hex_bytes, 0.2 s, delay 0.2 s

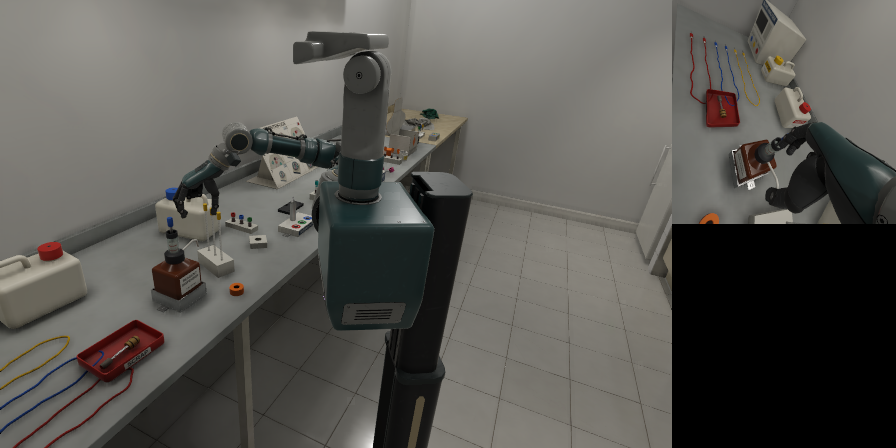R -341 474 1024, -3 100 0, -95 -3 -31, 59, tips 15 11 125, 24 86 126, 6 83 126, -10 41 63, -22 40 57. Base. Camera 745, 2 43 90, 100 -5 0

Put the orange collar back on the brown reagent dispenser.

85F6CCA1881D80968B4FC80080080080080080080080080080080080080F7F9812800800800
